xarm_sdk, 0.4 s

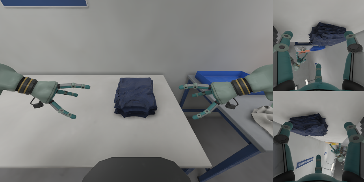R 441 -259 209, 37 64 -68, -70 67 25, 142, tips 0 -82 146, 71 41 146, -71 41 146. L 443 280 210, 36 -64 -68, 70 66 -25, 142, tips 0 82 147, 71 -41 147, -71 -41 147. Base. Head 0 36. Camera 112 0 496, 81 0 -58, 0 -100 0
right.set_servo_cartesian([440.6, -259.2, 209.0, 159.5, 43.8, -148.1])
right.set_gripper_position(850)
right.move_thumb(0.0, -82.4, 146.5)
right.move_index(71.1, 40.7, 146.4)
right.move_middle(-71.2, 41.2, 146.5)
left.set_servo_cartesian([442.9, 279.8, 209.6, -159.6, 43.6, 147.7])
left.set_gripper_position(850)
left.move_thumb(0.0, 82.3, 146.9)
left.move_index(71.2, -41.1, 146.6)
left.move_middle(-71.0, -41.1, 146.8)
base.move(0.0, 0.0, 0.0)
head.move(0.1, 35.6)

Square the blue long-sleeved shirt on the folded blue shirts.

finish()
